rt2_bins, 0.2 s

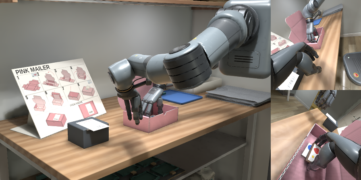R 458 -63 832, 0 -1 -100, 25 97 -1, 79, tips 17 -2 124, 28 93 125, 6 94 124, -17 93 121. L 391 202 913, -16 -8 -98, -42 91 0, 31, tips 17 -23 124, 26 -71 125, 6 -71 125, -15 -71 121. Base. Camera -160 1202 1292, 48 -85 -23, -87 -49 1

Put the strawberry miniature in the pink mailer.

0 128 128 130 128 128 128 31 128 128 128 128 129 128 128 129 128 128 130 128 128 128 128 128 128 128 172 128 128 128 128 128 128 128 128 128 128 128 128 128 128 128
